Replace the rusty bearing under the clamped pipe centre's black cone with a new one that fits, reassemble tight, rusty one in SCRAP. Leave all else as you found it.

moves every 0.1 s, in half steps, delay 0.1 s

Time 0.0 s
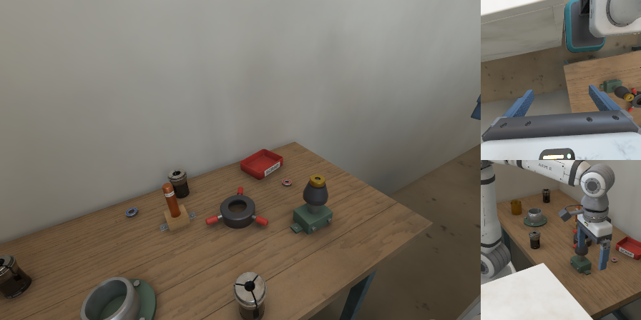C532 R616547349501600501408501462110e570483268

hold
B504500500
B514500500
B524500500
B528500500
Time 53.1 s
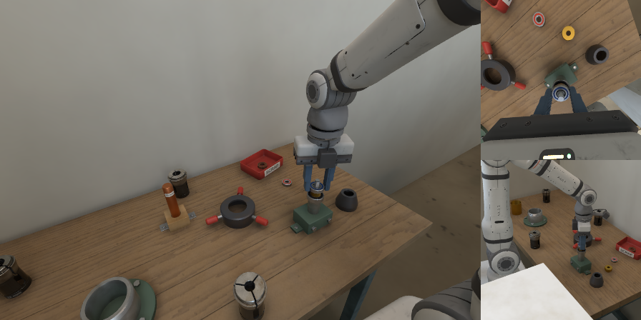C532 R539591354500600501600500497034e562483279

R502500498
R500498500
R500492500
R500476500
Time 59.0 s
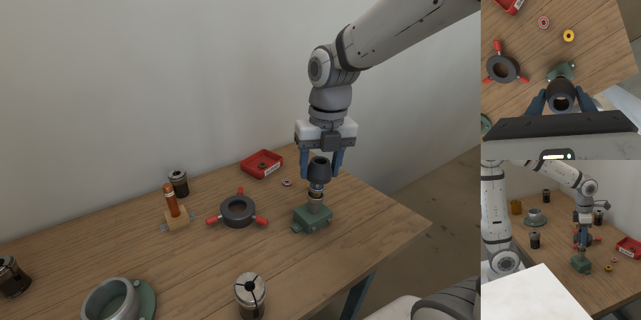C532 R539582353500600500600500501057e564482274

hold
hold
hold
R500516500
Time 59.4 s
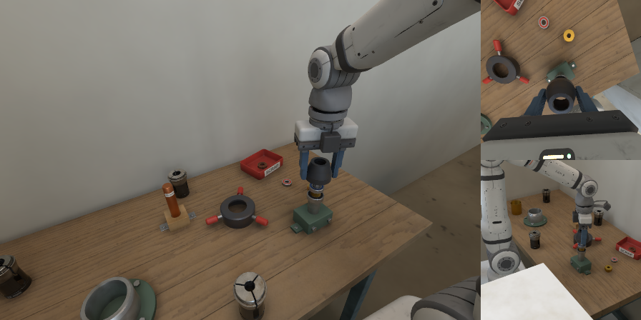C532 R539582354500600500600500501057e564482274

R500536500
R500546500
R500542498
R500534498
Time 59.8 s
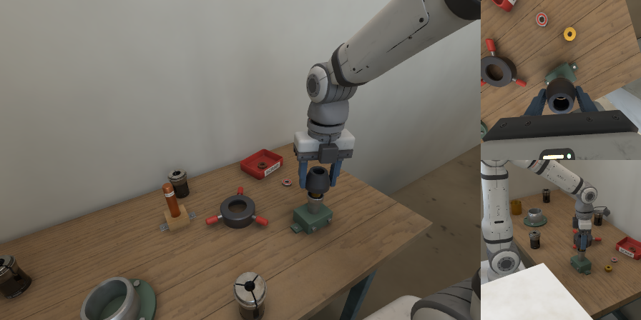C532 R539591354500600500600500501057e562483279

R500524500
R500520500
R500518500
R500516500
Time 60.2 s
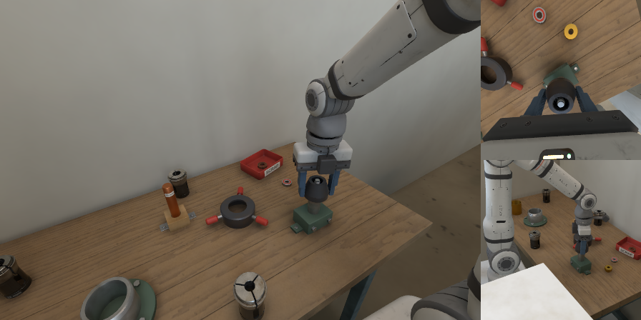C532 R539596354500600500600500501057e561483282

R500514500
R500508500
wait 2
R500502500500500500514
R500500500
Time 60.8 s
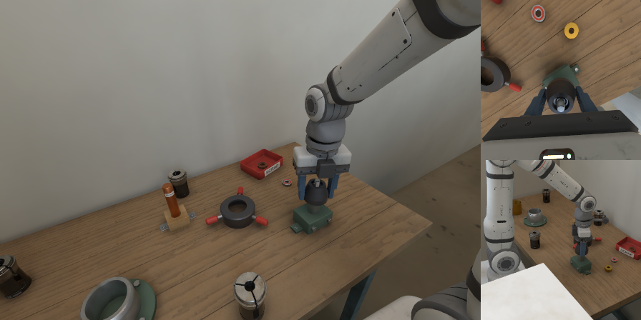C532 R539597354500600500600500501057e561483283

R500498500
R500494500
R500476500
R500456500
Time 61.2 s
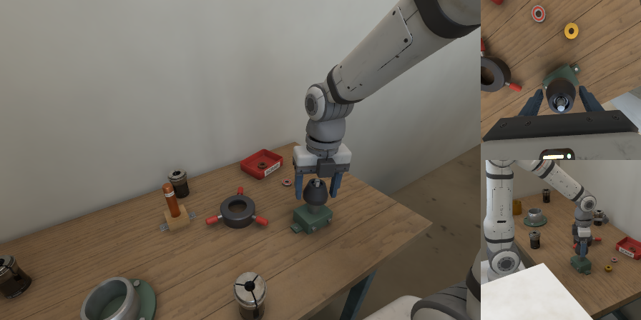C532 R539595354500600500600500501071e562483282

R500442500
R500438502500500500477
R502444508
R507458520498502500500
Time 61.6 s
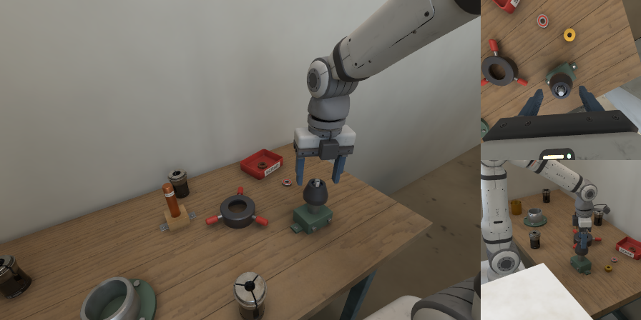C532 R539583354500600501600500501065e564482275

R512486541498506500500
R517516563500508500500
R522542575500508498500
R522558577500510498500
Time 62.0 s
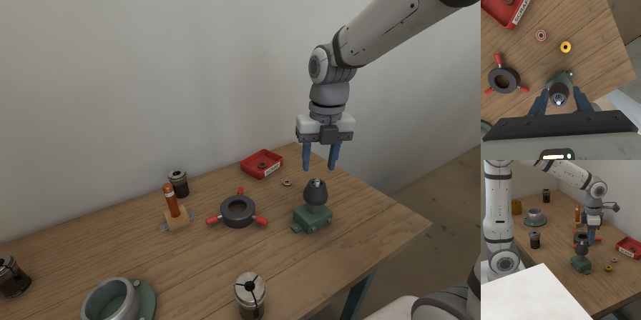C532 R542585366500600500600500496048e561483286

R520570575500510500500
R519576569502510500500
R517580555502510500500
R512576539502508500500
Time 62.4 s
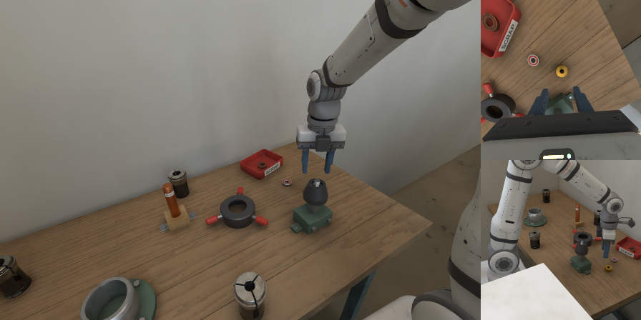C532 R546600380500600499599500488048e559488306

R507560522502506500500
R502538508
R500518500
R500506500
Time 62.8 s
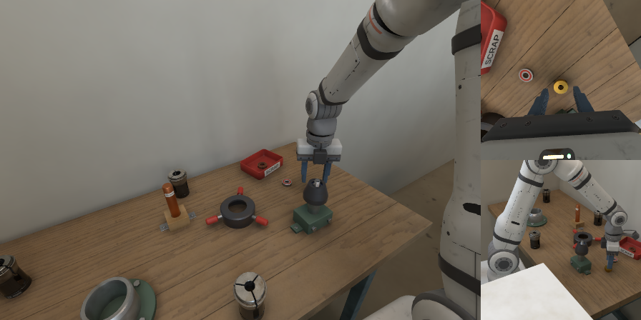C532 R547610383500600500599500486048e558491314

hold
hold
R500516500
R500532500
R500534500
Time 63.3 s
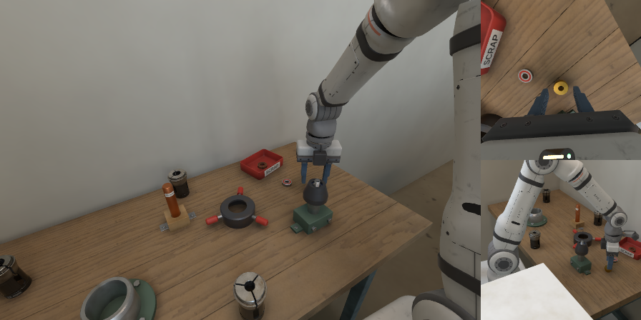C532 R547612383500600500599500486048e557492316

R500526500
R500514498
hold
hold
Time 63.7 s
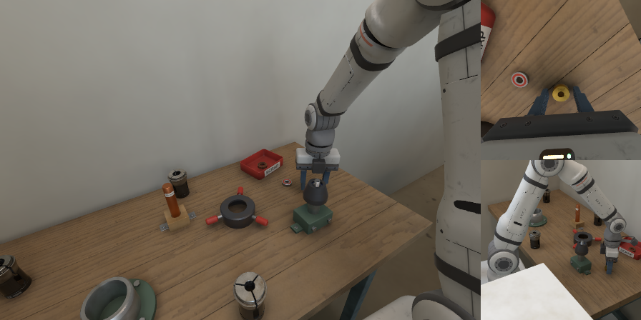C532 R547617383500600500599500486048e557493318

R500500500500500500460
R500502500500500500460
R500502500500500500460
R500500500500500500460
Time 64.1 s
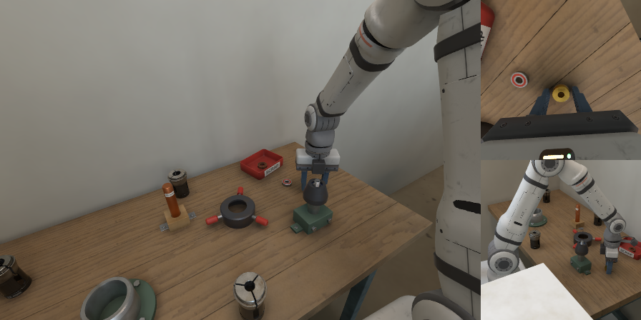C532 R547617383500600500599500486035e557493318

R500498500500500500464
hold
hold
R500500500
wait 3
R500476500
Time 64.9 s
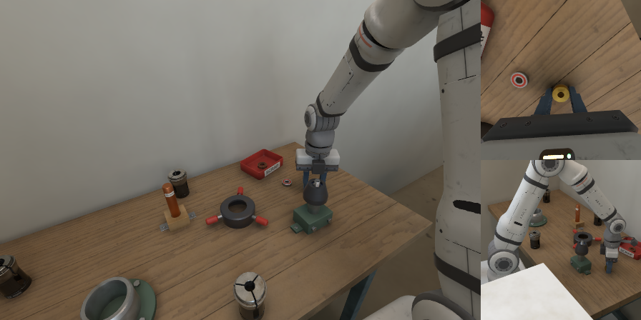C532 R547617383500600500599500486033e557493318

R500450498500498500500
R498424492500496500500
R495410486500494500500
R493404476500492500500
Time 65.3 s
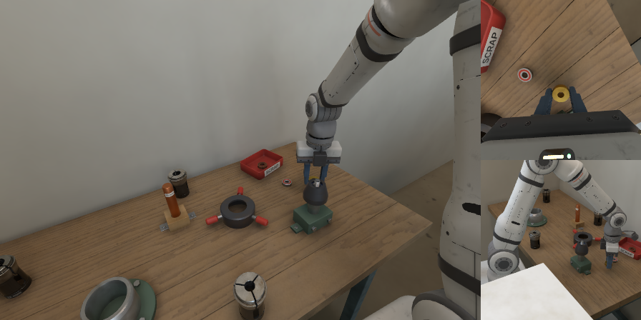C532 R547606382500600500599500488033e558488308

R490406464500492500500
R486414453498492500500
R483422441498492500500
R480434427500492500500
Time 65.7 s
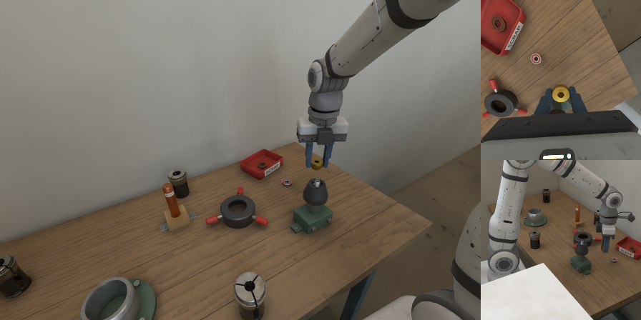C532 R544587374500600500600500494033e560484291

R476448419500492500500
R478472423498492500500
R481494433498494500500
R488512457498496502500
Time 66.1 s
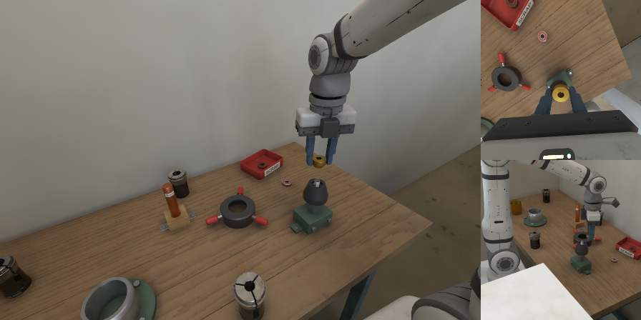C532 R540578358501600500600499499033e564482275

R495520478
R500516496
R500506500
hold
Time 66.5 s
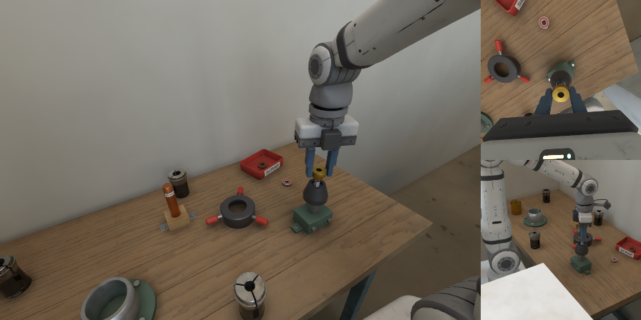C532 R539581354500600500600500501033e564482274

hold
R500506500
R500514500
R500516500500498498500
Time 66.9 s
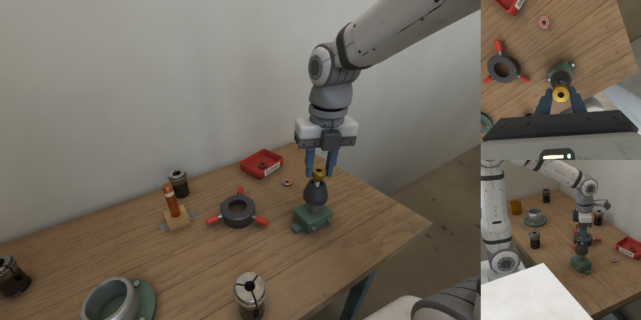C532 R539582353500600500600500501033e564482274

R500516500
R500514500
R500512500
R500508502
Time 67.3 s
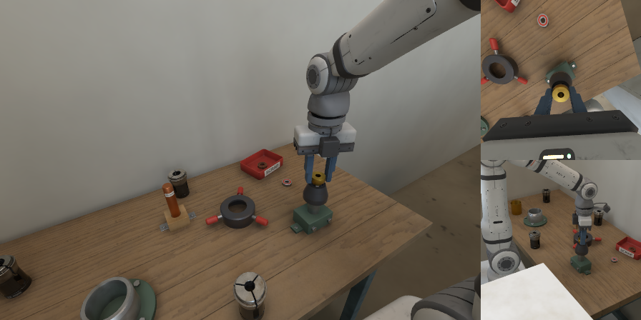C532 R539585353501600500600499501033e563482276

hold
hold
R500504502502524500500
R500504502502550500500
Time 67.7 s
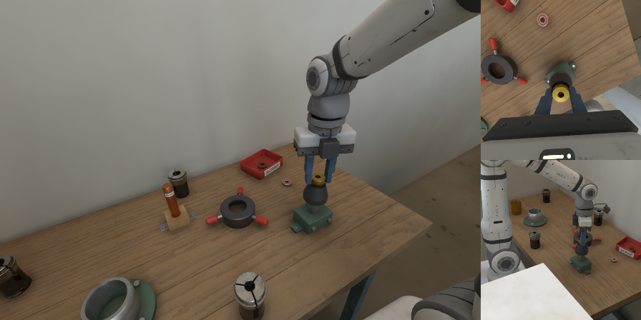C532 R539585353501600500600499500033e563482276

R500504502500578500500
R500504500500598500500
R500504500500608498500
R500504500500610498500
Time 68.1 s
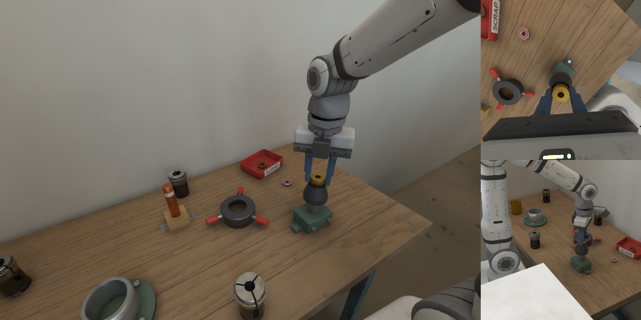C532 R539585353500600500583500444033e563482276

R500504500500610498500
R500504500500610498500
R500504500500610498500
R500504500500610498500
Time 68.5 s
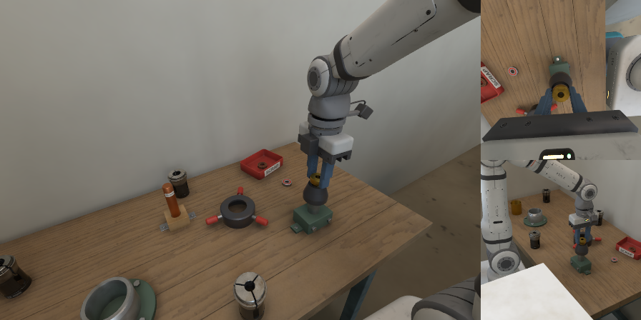C532 R539586353500600500519500402033e563482276

R500504500500612498500
R500504500500612498500
R500504500500610498500
R500504500500610498500
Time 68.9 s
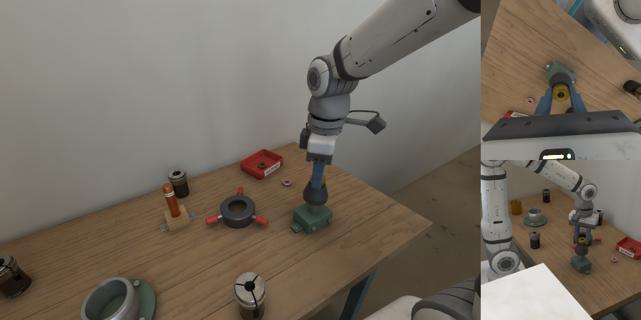C532 R539586354500600501443500418033e563482276

R500504500500610498500
R500504500500610500500
R500504500500610500500
R498504500500610498500
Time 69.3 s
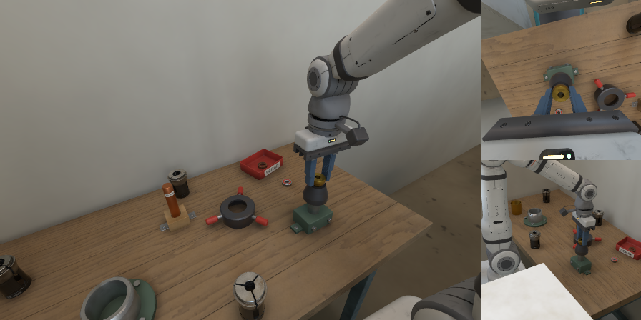C532 R539586354500600501402500483033e563482276

R498504500500610498500
R498504500500612498500
R498504500500612500500
R498504500500610500500
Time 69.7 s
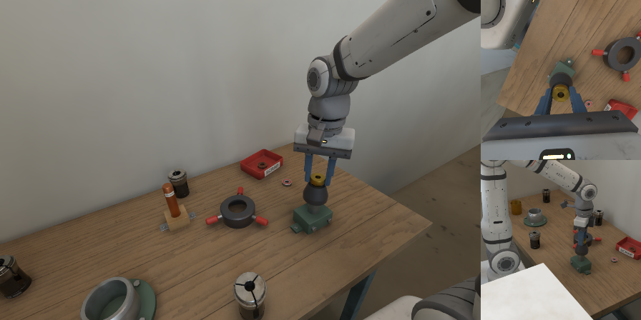C532 R539586354500600501419500558033e563482276

R498504500498610500500
R498504500500610500500
R498504500500610498500
R498504500498610498500
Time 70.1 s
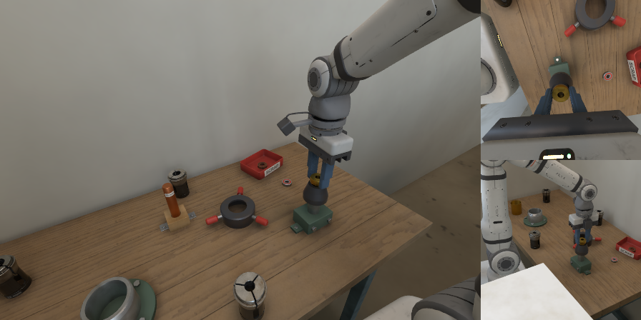C532 R539586354500600501484499599033e563482276

R498504500500612500500
R498504500500612500500
R498504500500610500500
R500504502500602500500
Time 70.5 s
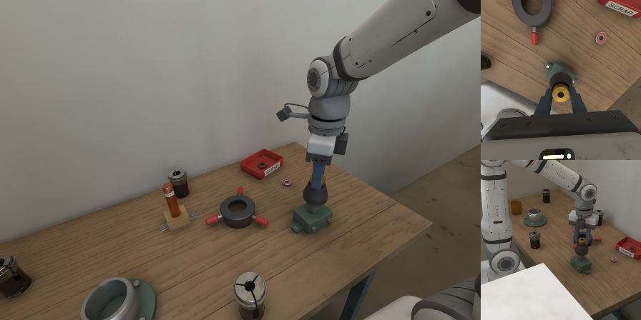C532 R539586353500600500559500581033e563482276

R500504502500566500500
R500504502500528500500
hold
hold
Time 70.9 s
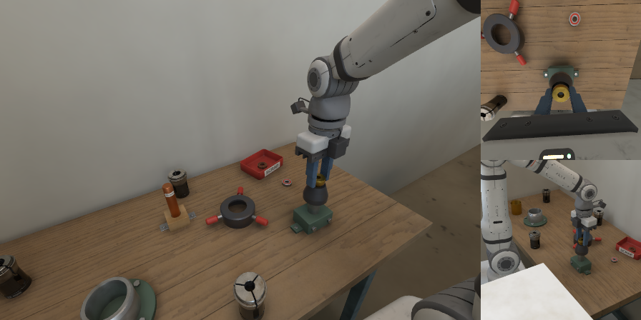C532 R539586353500600500586500552033e563482276

R500500500
hold
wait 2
R500500502500498500510
R500502502500488500508
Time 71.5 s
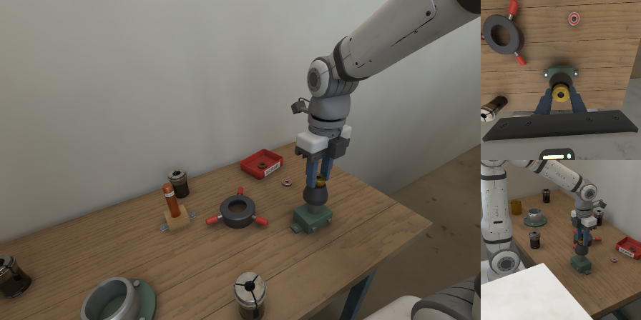C532 R539586353500600500586500552033e563482276

R500502502500452500500
R500502500500412500500
R500500498500390500500
R500498500500386500500
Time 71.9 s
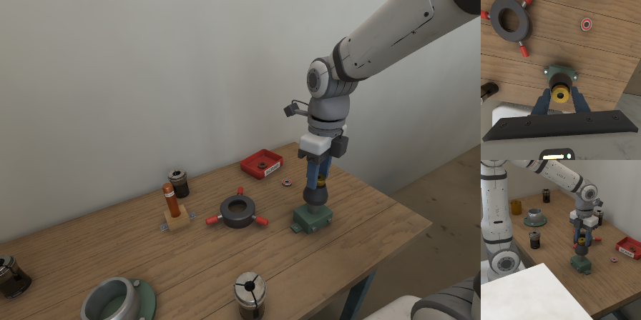C532 R539586354500600500556500583041e563482276

R500498500498386500500
R500498500498386502500
R500498500500386502500
R500498500500386502500
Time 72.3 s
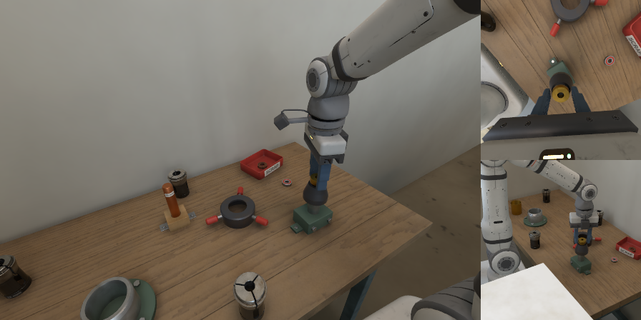C532 R539586354500600500476500597041e563482276

R500498500500386500500
R500500500500386500500
R500500500500386500500
R500498500500386500500
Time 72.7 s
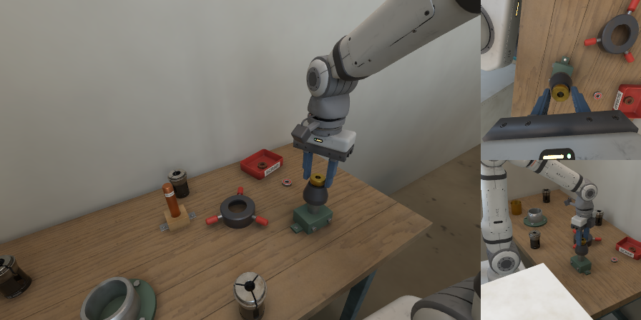C532 R539586354500600500412500548041e563482276

R500498500498386502500
R500500500498388502500
R500500500500388500500
R500500500500386500500
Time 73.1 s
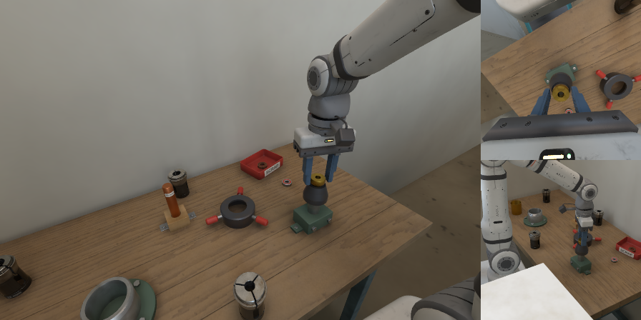C532 R539586354500600500405500469041e563482276

R500500500500386502500
R500500500500386502500
R500500500500386500500
R500500500500386500500
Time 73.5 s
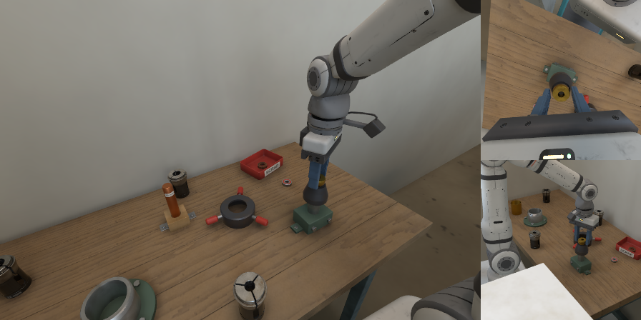C532 R539586354500600500459500409041e563482276

R500500500500386502500
R500498500500386502500
R500498500500386500500
R500500500500386500500
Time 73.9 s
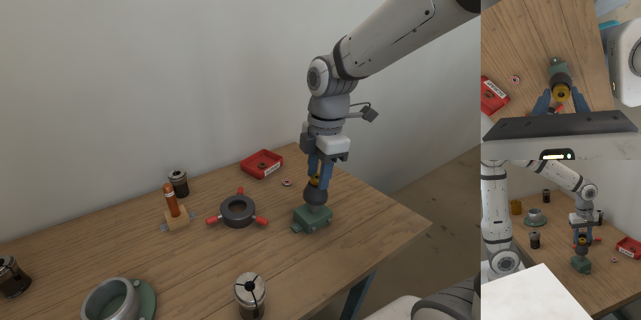C532 R539585354500600500540500408041e563482276

R500500500500386502500
R500500500500386502500
R500500500500386500500
R500500500500394500460
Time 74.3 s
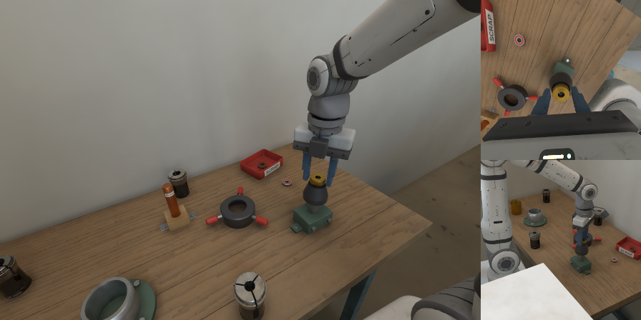C532 R539586354500600500595500467041e563482276

R500500500500434502500
R500500500500486502500
R500500500500544500500
R500500500500588500500
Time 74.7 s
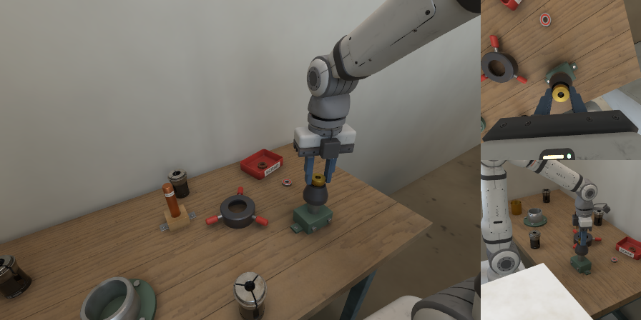C532 R539586354500600500600500500033e563482276

R500500500500610500500
R500500500500614498500
R500500500500614498500
R500500500500614498500
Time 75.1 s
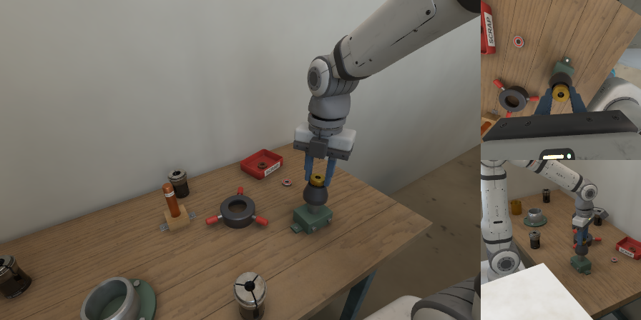C532 R539586354500600500571500430033e563482276

R500500500500614498500
R500500500500614498500
R500500500498614498500
R500500500498614498500
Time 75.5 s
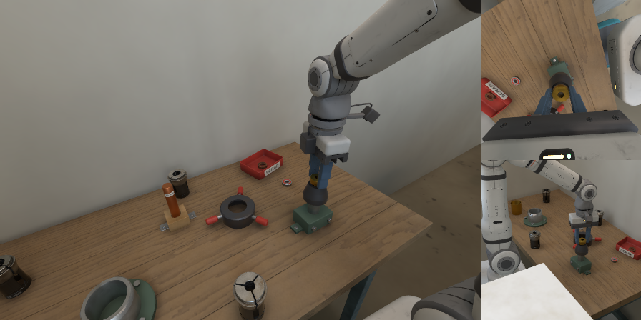C532 R539586354500600501497501400033e563482276

R500500500498614498500
R500500500500614498500
R500500502500614500500
R500500502500614500500
